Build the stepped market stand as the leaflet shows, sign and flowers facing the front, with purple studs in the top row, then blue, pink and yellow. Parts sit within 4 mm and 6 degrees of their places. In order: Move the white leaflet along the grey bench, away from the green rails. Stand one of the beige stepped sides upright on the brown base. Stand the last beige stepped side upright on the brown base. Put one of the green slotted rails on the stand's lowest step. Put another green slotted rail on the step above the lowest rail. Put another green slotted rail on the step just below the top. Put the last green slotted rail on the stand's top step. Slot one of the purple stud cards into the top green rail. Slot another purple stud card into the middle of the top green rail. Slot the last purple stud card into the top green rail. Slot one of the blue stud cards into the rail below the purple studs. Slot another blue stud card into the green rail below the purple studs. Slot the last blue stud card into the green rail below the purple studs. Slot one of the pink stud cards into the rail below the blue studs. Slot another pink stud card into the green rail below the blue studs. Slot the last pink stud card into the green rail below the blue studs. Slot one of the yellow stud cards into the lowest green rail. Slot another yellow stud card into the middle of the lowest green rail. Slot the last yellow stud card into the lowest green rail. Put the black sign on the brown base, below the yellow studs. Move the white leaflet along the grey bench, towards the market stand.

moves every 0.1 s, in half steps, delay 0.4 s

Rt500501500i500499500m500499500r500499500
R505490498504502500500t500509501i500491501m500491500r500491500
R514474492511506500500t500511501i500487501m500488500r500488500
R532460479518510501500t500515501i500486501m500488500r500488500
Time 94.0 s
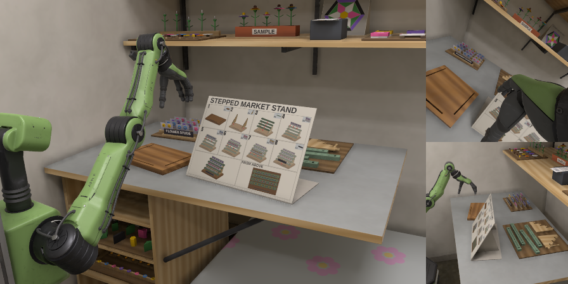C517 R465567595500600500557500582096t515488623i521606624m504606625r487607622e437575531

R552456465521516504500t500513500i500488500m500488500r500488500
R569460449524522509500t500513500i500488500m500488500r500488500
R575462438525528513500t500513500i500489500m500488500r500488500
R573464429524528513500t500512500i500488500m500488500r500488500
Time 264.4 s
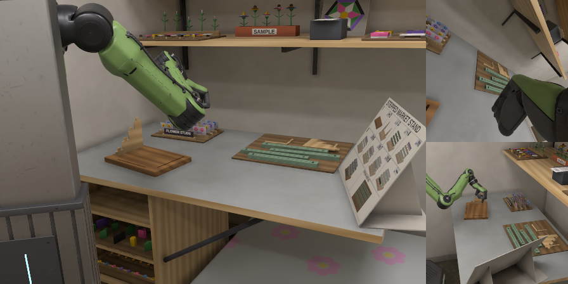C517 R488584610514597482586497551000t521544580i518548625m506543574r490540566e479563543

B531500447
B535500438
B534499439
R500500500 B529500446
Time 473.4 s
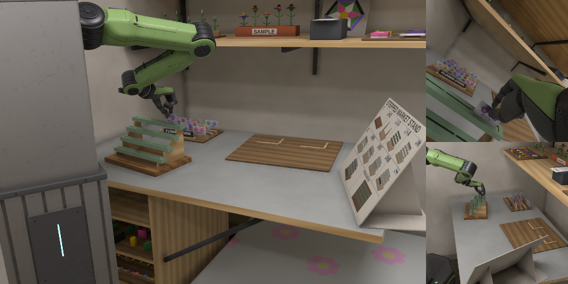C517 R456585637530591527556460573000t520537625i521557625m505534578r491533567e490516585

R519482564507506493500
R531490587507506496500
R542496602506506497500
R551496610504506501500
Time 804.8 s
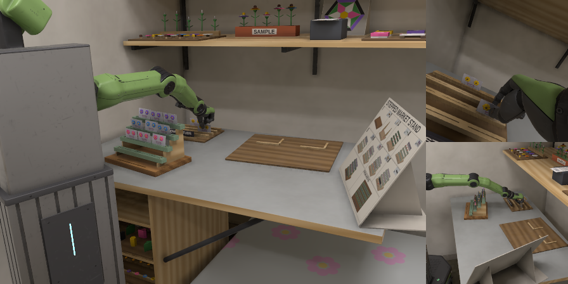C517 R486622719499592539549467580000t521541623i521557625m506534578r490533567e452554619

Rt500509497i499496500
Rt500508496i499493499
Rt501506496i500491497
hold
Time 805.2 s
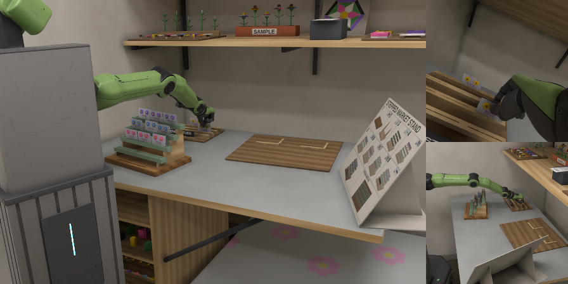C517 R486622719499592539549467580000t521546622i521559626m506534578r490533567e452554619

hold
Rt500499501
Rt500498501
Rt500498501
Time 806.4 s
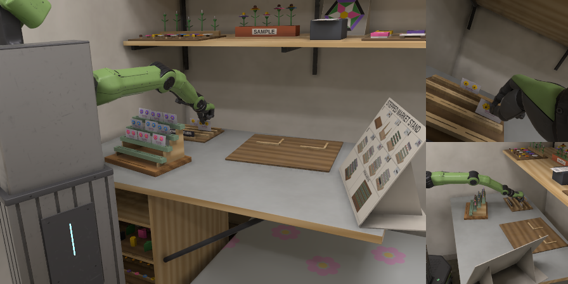C517 R486617719499592539549467581000t521544623i521556625m506534578r490533567e452550619

hold
R500494500
R500482500e498484501
R500466500e498466501
R499452498e502458499
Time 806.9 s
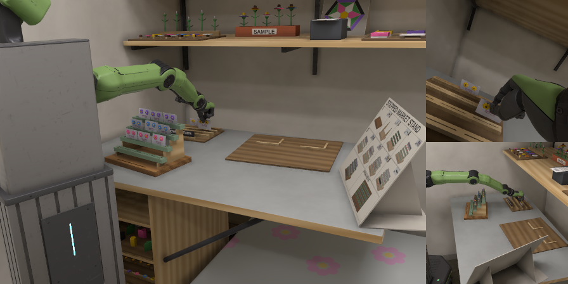C517 R486616719499592539549467581000t521545623i521557626m506534578r490533567e452548619

R498446497e503456498
R499448498e502456499
R499454498e500456500
R498456497e500456500
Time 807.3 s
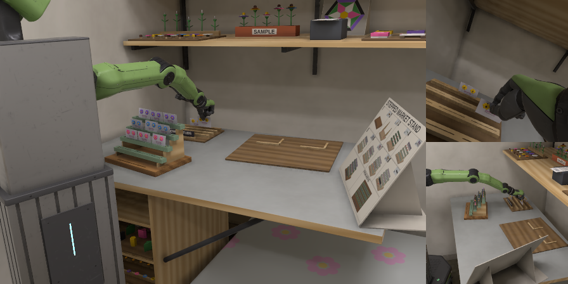C517 R486612720499592539549467581000t521545623i521557626m506534578r490533567e452544619

R498462497e498458501
R498474497e497468502
hold
hold
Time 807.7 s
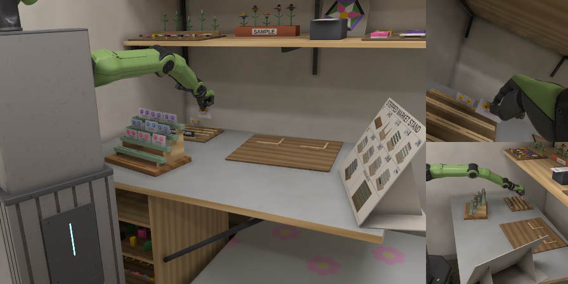C517 R486601720499592539549467581000t521545623i521557626m506534578r490533567e452534619

hold
hold
hold
B501500497
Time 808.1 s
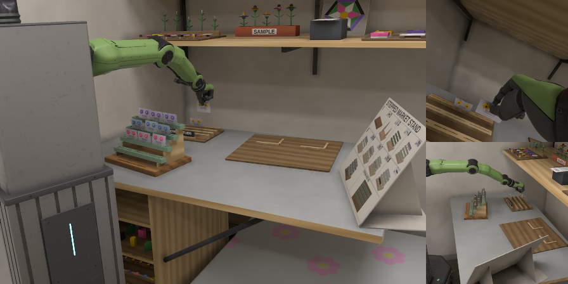C517 R486596719499592539549467581000t521545623i521557626m506534578r490533567e452527619

B506500485
R500500500 B513500468
R503502501 B520499452
R504502499 B525499441
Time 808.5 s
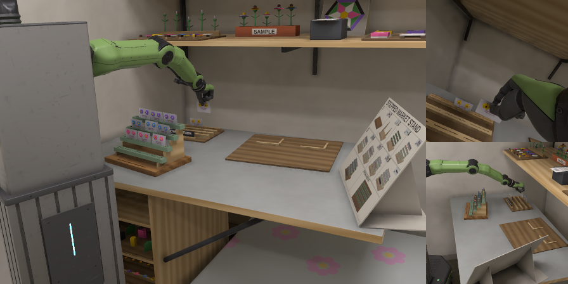C517 R486596719499592539549467581000t521545623i521557626m506534578r490533567e452528619

B527498435
B527498432
R500498497 B526498437
B522499448
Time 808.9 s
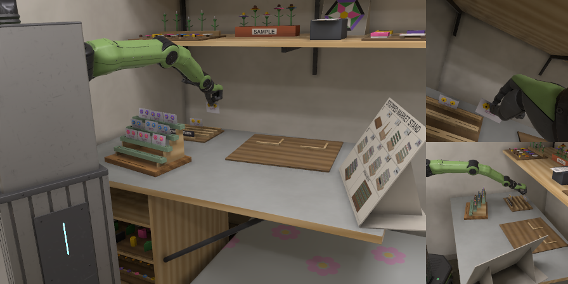C517 R500596713503592539556467576000t521545623i521557626m506534578r490533567e458528617

B517499461
R496498502 B510500477
B502500489
R496498502 B492500485
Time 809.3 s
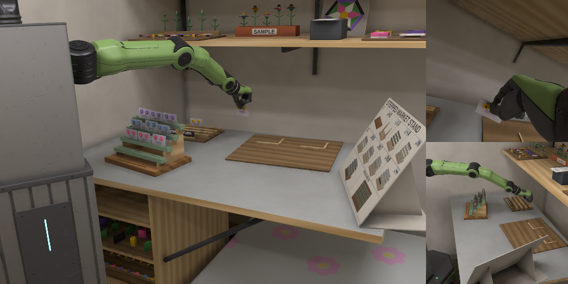C517 R532596695510592538570467564000t521545623i521557626m506534578r490533567e471528609

R500498497 B481500469
B472501452
R506496487 B467501441
B466502438
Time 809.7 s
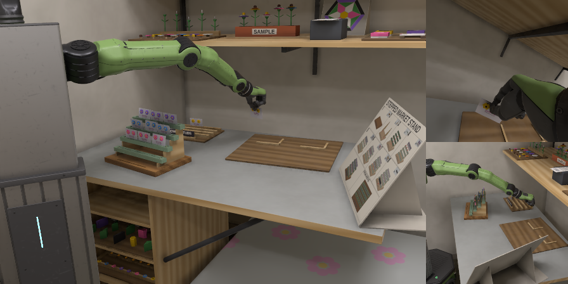C517 R543596686513592537575467558000t521545623i521557626m506534578r490533567e476528604

B468501443
B474501456
B484500472
R498500506 B493500491
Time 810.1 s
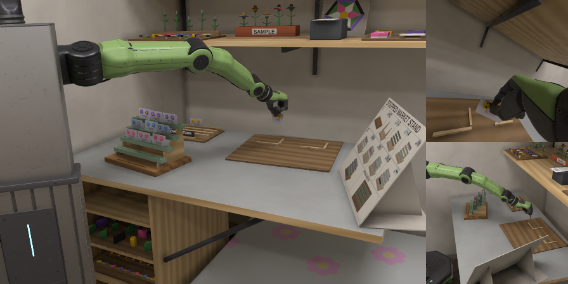C517 R566596652518592534581467548000t521545623i521557626m506534578r490533567e488528580

R496502511 B492500513
B483499532
R495498502 B474499548
B467498556
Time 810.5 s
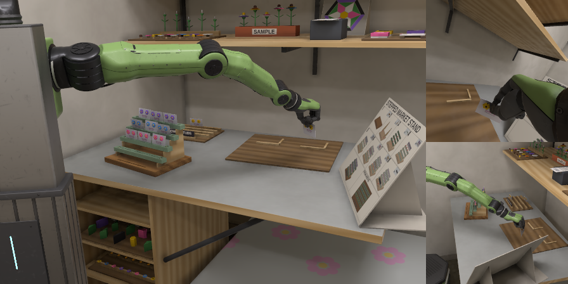C517 R585595612522592532587467536000t521545623i521557626m506534578r490533567e498528552

R499496497 B464498561
B465498559
B471499550
B480499536
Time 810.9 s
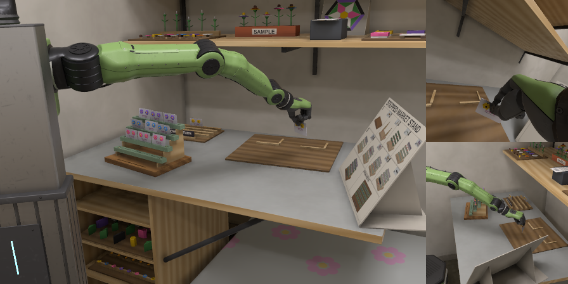C517 R575596624519592533584467543000t521545623i521557626m506534578r490533567e494528556

R501500498 B490500518
R501502498
R504502498
hold
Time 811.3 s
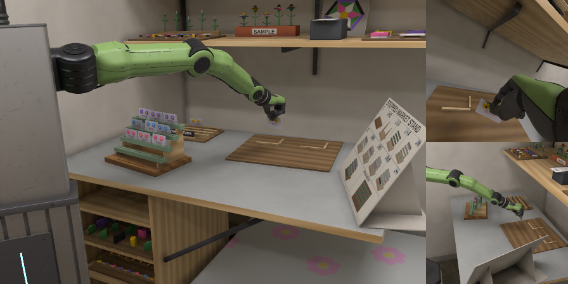C517 R554596642513592536575467557000t521545623i521557626m506534578r490533567e486528562

hold
R498498499
hold
hold
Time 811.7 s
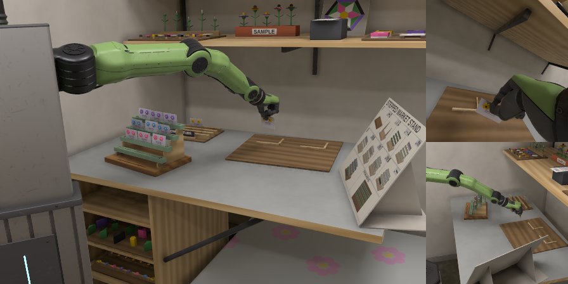C517 R551596645512592537574467559000t521545623i521557626m506534578r490533567e485528562

R491484515503498502500
R480468532508496506500
R465458549515498507500
R452454562521498506500
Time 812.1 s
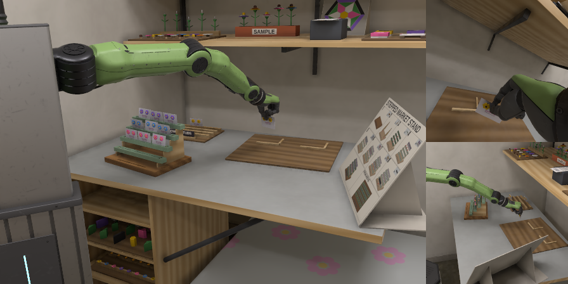C517 R551596645512592537574467559000t521545623i521557626m506534578r490533567e485528562

R438448571525498507500
R428444573528500506500
R422440568531502506500
R413438559532502505500
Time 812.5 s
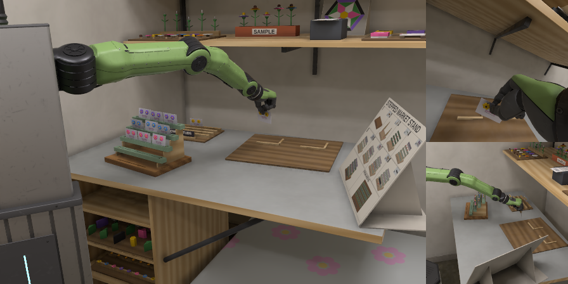C517 R547590651508590543574466558000t521545623i521557626m506534578r490533567e484526564

R406438546533504503500
R400438531533506503500
R396444510532508502500
R392450489528510499500
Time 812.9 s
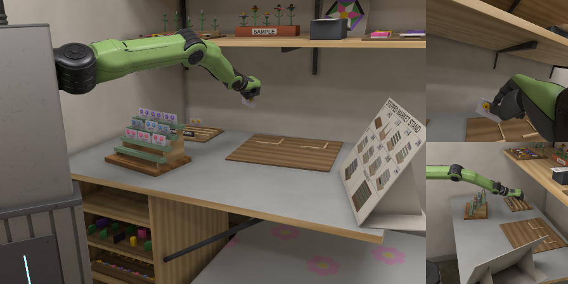C517 R532578668505580560576458550000t521545623i521557626m506534578r490533567e481520567

R392460469521512499500
R396470452514512498500
R399484437507512498500
R405498424500512497500
